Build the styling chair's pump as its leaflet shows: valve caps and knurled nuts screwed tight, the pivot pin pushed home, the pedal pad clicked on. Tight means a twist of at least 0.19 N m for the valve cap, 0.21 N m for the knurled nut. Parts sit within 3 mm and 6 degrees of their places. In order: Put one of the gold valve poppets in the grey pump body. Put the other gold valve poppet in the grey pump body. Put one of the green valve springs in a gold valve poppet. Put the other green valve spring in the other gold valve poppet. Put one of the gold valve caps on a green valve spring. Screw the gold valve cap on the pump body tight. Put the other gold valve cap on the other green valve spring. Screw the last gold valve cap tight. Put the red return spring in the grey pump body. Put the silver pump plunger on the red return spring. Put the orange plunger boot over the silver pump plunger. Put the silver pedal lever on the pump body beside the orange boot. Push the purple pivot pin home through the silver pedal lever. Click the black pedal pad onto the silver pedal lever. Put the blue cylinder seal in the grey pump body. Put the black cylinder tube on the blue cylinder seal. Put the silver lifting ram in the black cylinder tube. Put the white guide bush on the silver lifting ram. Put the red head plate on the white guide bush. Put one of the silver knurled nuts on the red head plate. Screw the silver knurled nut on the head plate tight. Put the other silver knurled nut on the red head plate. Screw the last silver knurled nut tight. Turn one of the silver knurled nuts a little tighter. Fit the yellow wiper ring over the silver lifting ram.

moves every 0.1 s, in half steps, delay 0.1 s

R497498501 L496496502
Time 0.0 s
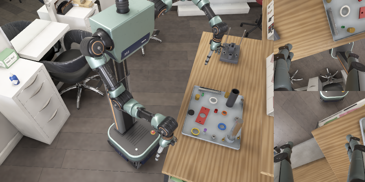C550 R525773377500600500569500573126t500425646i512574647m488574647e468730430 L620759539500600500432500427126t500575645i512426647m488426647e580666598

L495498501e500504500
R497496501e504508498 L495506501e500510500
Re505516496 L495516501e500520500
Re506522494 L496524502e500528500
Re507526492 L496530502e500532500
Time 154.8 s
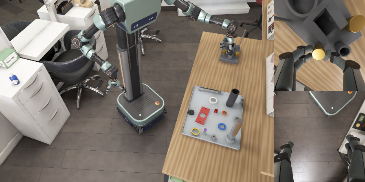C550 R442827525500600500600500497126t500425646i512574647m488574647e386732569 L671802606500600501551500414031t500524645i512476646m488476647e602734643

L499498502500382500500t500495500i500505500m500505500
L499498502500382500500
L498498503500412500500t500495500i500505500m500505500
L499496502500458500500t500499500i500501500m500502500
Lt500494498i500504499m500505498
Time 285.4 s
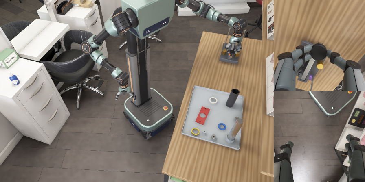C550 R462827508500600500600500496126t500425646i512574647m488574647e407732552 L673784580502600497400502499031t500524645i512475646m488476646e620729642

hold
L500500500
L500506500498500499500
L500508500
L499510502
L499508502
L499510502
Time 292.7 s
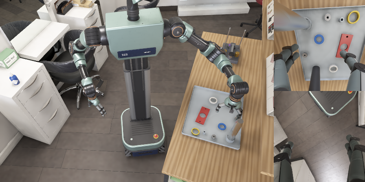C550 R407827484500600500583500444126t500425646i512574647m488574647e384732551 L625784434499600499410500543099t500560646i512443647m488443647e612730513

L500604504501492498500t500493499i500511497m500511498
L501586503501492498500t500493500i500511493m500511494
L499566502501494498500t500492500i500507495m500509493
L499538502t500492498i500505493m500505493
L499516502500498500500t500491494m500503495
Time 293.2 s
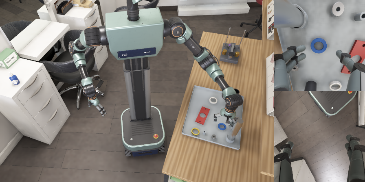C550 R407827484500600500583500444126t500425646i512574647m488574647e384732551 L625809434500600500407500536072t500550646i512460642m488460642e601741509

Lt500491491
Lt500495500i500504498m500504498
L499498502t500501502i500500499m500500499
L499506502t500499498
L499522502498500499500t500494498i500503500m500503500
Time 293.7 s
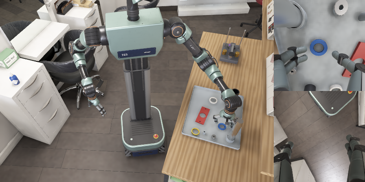C550 R407827484500600500583500444126t500425646i512574647m488574647e384732551 L625811434500600500406500535057t500540642i512465637m488465637e600742509

L500532500t500499496i500499500m500499500
L499532502t500500497
L499524502t500498493i500507494m500507494
L499516502t500493495i500501500m500500499
L499508502t500497499i500502499m500502499
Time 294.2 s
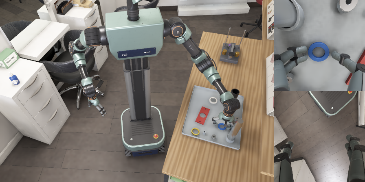C550 R407827484500600500583500444126t500425646i512574647m488574647e384732551 L625818434500600500406500535054t500537636i512465636m488465636e597744507

L499506502t500498498i500502497m500502497
L499506502t500500496
Lt500499497
Lt500502501i500498500m500498500
Lt500499502i500500501m500500501
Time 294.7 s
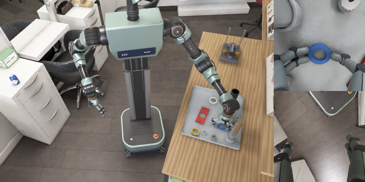C550 R407827484500600500583500444126t500425646i512574647m488574647e384732551 L625820434500600500406500535046t500533630i512470631m488470631e596744507

Lt500496501i500502500m500502500
L499490502t500493498i500505497m500506497
L499474502t500494498i500505497m500505497
L494452503t500494497i500506498m500506498
L485436510500498500500t500494497
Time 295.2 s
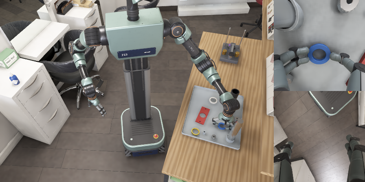C550 R407827484500600500583500444126t500425646i512574647m488574647e384732551 L625818434500600500407500535044t500531631i512470630m488470630e597744508

L477418512500496500500t500494496
L470410515500494500500t500492497i500507499m500507499
L468406516500494500500
L468406516502494501500
L470408515501494503500
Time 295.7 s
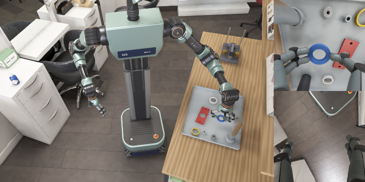C550 R407827484500600500583500444126t500425646i512574647m488574647e384732551 L619797437501600499405501532043t500531630i512470631m488471631e606737516

L471414514501494503500
L475426511502494501500
L481442510
L487462506500498500500
hold
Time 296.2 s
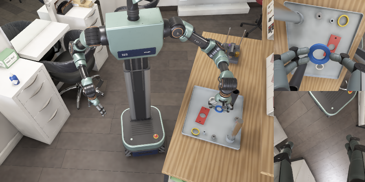C550 R407827484500600500583500444126t500425646i512574647m488574647e384732551 L612776440501600500404501527043t500531630i512471631m488471631e615726519

hold
hold
hold
hold
B495503505
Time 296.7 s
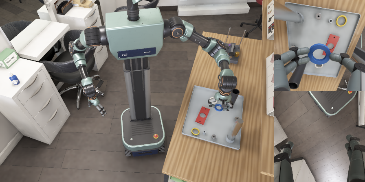C550 R407827484500600500583500444126t500425646i512574647m488574647e384732551 L611774440501600500404501527043t500531630i512471631m488471631e616724519

B487509515
L501498505499500502500 B477515526
B469520535
B461525544
B454528551
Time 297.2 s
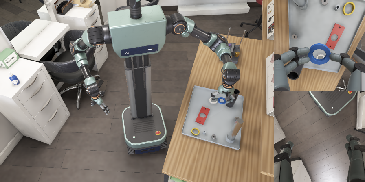C550 R415828487500600500586500450126t500425646i512574647m488574647e387732553 L622774458500600500402500520043t500531630i512471631m488471631e622723539

B447532558
B444534562
B443534563
B443533563
B444533562
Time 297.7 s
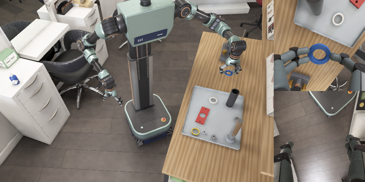C550 R439827504500600500595500469126t500425646i512574647m488574647e398732561 L648774520500600500400500499043t500531630i512471631m488471631e630723597

B449531558
B452530555
B459526547
B466521538
B474516529
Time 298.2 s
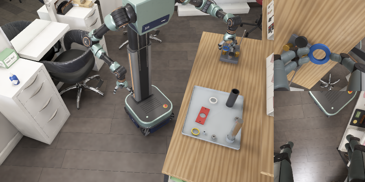C550 R458827524500600500600500490126t500425646i512574647m488574647e406732571 L659774583500600499403500478043t500531630i512471631m488471631e625724655

Lt500493498i500507497m500507497 B483511519
B493505508
hold
hold
hold
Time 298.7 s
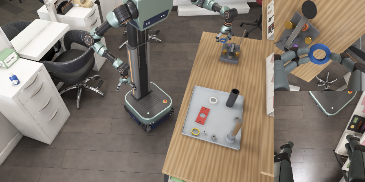C550 R463827530500600500600500496126t500425646i512574647m488574647e408732574 L659774602500600499404500472043t500531630i512471631m488471631e621724671

hold
hold
hold
hold
hold
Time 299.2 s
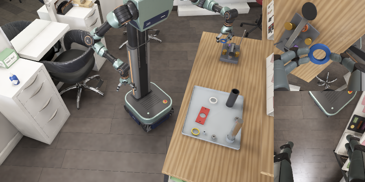C550 R463827530500600500600500496126t500425646i512574647m488574647e408732574 L659774601500600500404500472043t500531630i512471631m488471631e622724671

L513502510500498500500
L530508524500496500500
L549514539500492500500
L563520552499490497500
L569522556499488497500
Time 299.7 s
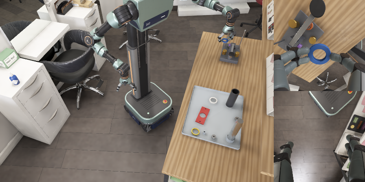C550 R463827530500600500600500496126t500425646i512574647m488574647e408732574 L665776606500600500405500469043t500531630i512471631m488471631e623720673

L573522558499488497500
L575524559501488498500
L571528557501488498500
L560544548499488497500
L545558537500488496500
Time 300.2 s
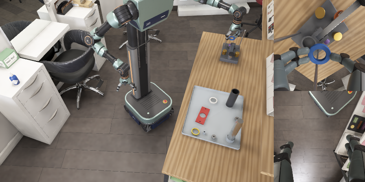C550 R463827530500600500600500496126t500425646i512574647m488574647e408732574 L685783621501600500409501458043t500531630i512471631m488471631e625717673

L527572522502488497500
L511578509501488498500
L502566501499492497500
L498548499501494498500
L497522501
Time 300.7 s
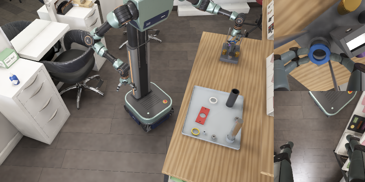C550 R463827530500600500600500496126t500425646i512574647m488574647e408732574 L692802627502600500414501449043t500531630i512471631m488471631e622728664

L497506501
L497498501499500497500
hold
hold
L500498500
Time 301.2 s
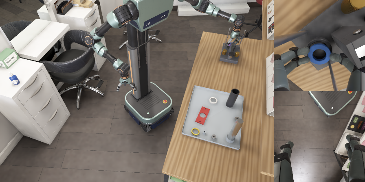C550 R463827530500600500600500496126t500425646i512574647m488574647e408732574 L692805627503600500415503448043t500531630i512471631m488471631e621730663

L500502500
L500504500
L499506502
L499506502
hold
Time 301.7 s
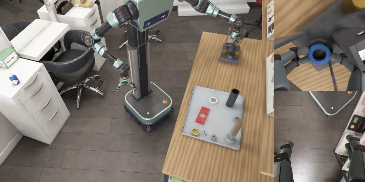C550 R463827530500600500600500496126t500425646i512574647m488574647e408732574 L692806627503600500415503448043t500531630i512471631m488471631e621730662

hold
hold
Lt500497500i500504499m500504499
L497496501t500499500i500501500m500501500
L497492501t500501500i500498500m500498500
L497490501t500503500i500497500m500497500
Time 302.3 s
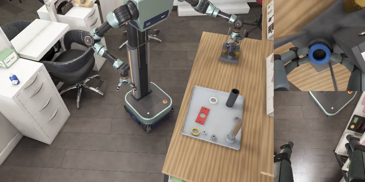C550 R463827530500600500600500496126t500425646i512574647m488574647e408732574 L692807627503600500415503448044t500532631i512471631m488471631e621730662

L497490501t500504501i500496502m500496502
L500488500t500505504i500494505m500495505
L500474500t500503504i500496504
L498454499
L497438501
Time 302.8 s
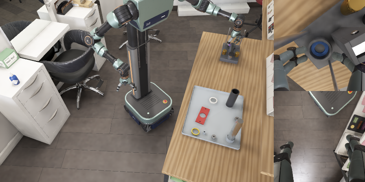C550 R463827530500600500600500496126t500425646i512574647m488574647e408732574 L693802627503600500415503448056t500538634i512464635m488464635e622729664

L497422501499502502500t500500501i500498503m500498503
L497408501501502503500t500501502
L497396501502502501500
L493392496499504502500
L489400487499504502500
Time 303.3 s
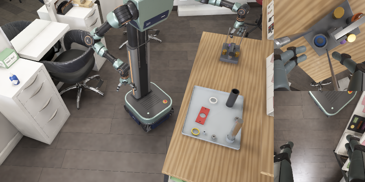C550 R463827530500600500600500496126t500425646i512574647m488574647e408732574 L692779627503600501414503449059t500538637i512462638m488462638e626716672

L477418468501504503500
L461444448t500501500
L448470429499502502500
L441488418499504502500
L444500420
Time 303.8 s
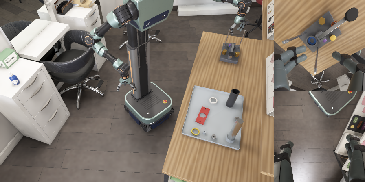C550 R463827530500600500600500496126t500425646i512574647m488574647e408732574 L683763614501600500412501452060t500539637i512462638m488462639e629709673

L455508437500502500500
L471520463500502500500
L483528481
L494520494
hold
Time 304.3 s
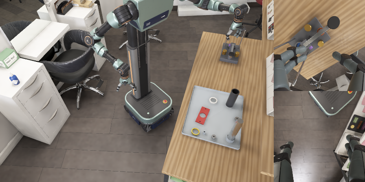C550 R463827530500600500600500496126t500425646i512574647m488574647e408732574 L675768602501600500411501454060t500539637i512462638m488462639e626724663

hold
L497498501
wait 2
B503498497
B511493487
B521486473
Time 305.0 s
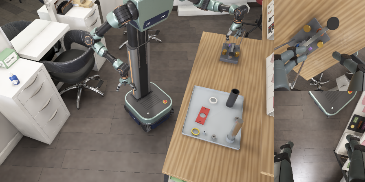C550 R462827530500600500600500495126t500425646i512574647m488574647e408732574 L675768600501600500411501454060t500539637i512462638m488462639e626725662

B532478460
B541472450
B547467442
B550464437
B550464436
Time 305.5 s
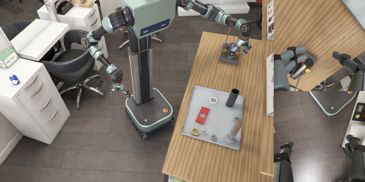C550 R449827513500600500598500478126t500425646i512574647m488574647e403732568 L670769545501600500404501471060t500539637i512462638m488462639e632725620

B548466439
B543470446
B537474453
B527481465
B516489480
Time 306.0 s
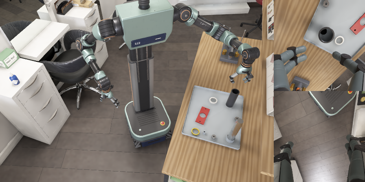C550 R429827498500600500591500458126t500425646i512574647m488574647e395732561 L652768484501600500400501491060t500539637i512462638m488462639e631724563

B506497492
hold
hold
hold
hold
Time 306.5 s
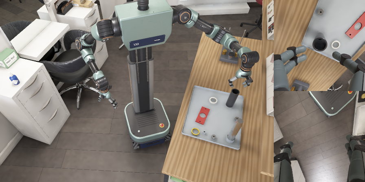C550 R427827498500600500590500456126t500425646i512574647m488574647e394732560 L650768479501600499400501493060t500539637i512462638m488462639e629724554

hold
hold
hold
hold
Lt500500501i500499501m500499500
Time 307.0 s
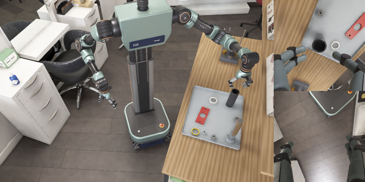C550 R427827497500600500590500456126t500425646i512574647m488574647e394732560 L650768478501600500400501493060t500539637i512462638m488462639e629725553

Lt500507505i500493504m500493504
Lt500519509i500481508m500481508
Lt500529508i500476508m500475508
Lt500525504i500472504m500472504
Lt500515501
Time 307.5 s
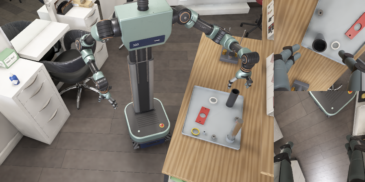C550 R427827497500600500590500456126t500425646i512574647m488574647e394732560 L650769478501600500400501493105t500563646i512440647m488440647e629725554

hold
Lt500505499
Lm500499500
Lt500502499
L499502502t500494500i500506500m500506500
